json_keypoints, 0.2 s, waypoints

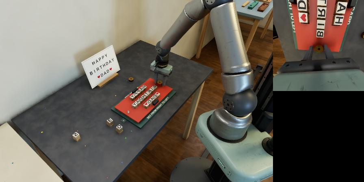R 151 -420 35, -1 1 -100, 62 -78 -1, 38. Base. Camera 594 367 786, -26 -69 -68, -93 36 0
{"arm": {"points": [151.2, -420.9, 155.3, 132.5, -397.3, 35.6, 168.6, -442.7, 35.0]}, "base": [0.0, 0.0, 0.000]}

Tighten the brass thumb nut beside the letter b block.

{"arm": {"points": [151.9, -420.3, 155.1, 124.0, -408.4, 35.4, 177.9, -431.3, 34.8]}, "base": [-0.1, -0.1, 0.000]}
